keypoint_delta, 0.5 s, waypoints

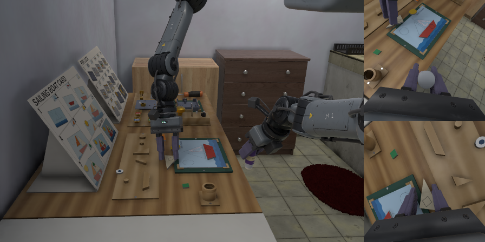R -33 474 941, 8 93 -35, -97 15 18, 36. L 199 412 849, -31 78 55, 87 0 49, 29. Base. Camera 508, 1 35 94, 100 -2 0

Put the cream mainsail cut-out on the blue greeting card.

R503513513495492479495492480 L500500500488499494511499507 B500500500
